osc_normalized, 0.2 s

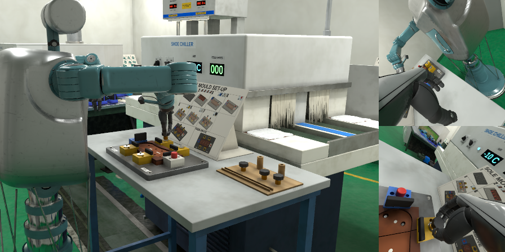R 480 -41 85, 0 0 -100, 68 73 -1, 23, tips 14 28 124, 24 66 126, 6 66 125. L 315 321 152, 0 0 -100, 18 98 0, 64, tips 15 -7 124, 21 -87 126, 4 -86 125. Base. Camera -230 -1279 442, 54 81 -23, 83 -55 1

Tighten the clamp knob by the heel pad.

[0.004, 0.001, 0.005, 0.002, 0.002, -0.569, 0.83, 0.000, 0.000, 0.000, 0.000, 0.000, 0.000, 0.000, 0.000, 0.000, 0.000, 0.000, 0.000, 0.000, 0.000, 0.000, -0.35, 0.000, 0.000, 0.000, 0.000, 0.000, 0.000, 0.000, 0.000, 0.000, 0.000, 0.000, 0.000]
